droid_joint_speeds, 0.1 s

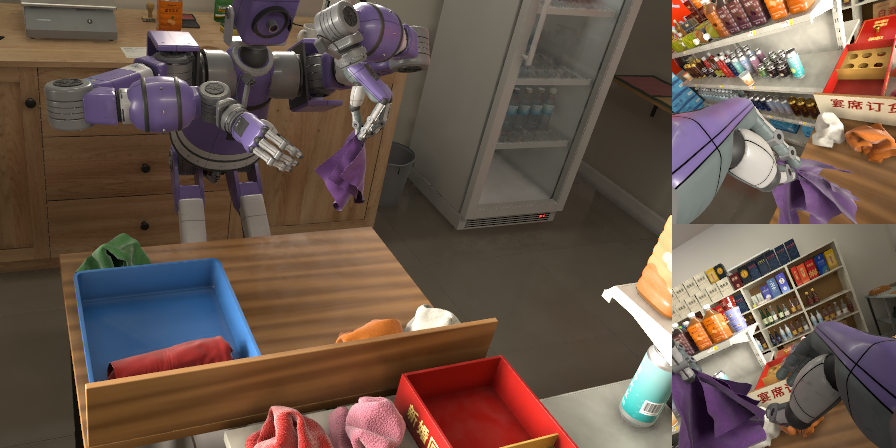R joints 125 56 -83 140 20 -61 141, 517 -30 304, 45 79 -40, 89 -37 28, 30, tips 15 24 124, 21 69 126, 4 69 126, -12 70 122. L joints 155 25 -87 90 81 -113 107, 550 98 363, 11 -9 -99, -67 -74 0, 0, tips 14 -40 124, 26 -47 125, 3 -49 127, -13 -47 121. Torso joints 339. Base. Camera 1686 -533 927, -75 40 -52, 38 91 16

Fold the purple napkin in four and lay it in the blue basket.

[0.00, 0.00, 0.00, 0.00, 0.00, 0.00, 0.00, 0.68, 0.000, 0.000, 0.000, 0.000, 0.000, 0.000, 0.000, 0.000, 0.000, 0.000, 0.000, 0.000, 0.00, 0.00, 0.00, 0.00, 0.00, 0.00, 0.00, 1.00, 0.000, 0.000, 0.000, 0.000, 0.000, 0.000, 0.000, 0.000, 0.000, 0.000, 0.000, 0.000, 0.000, 0.000, 0.000, 0.00]
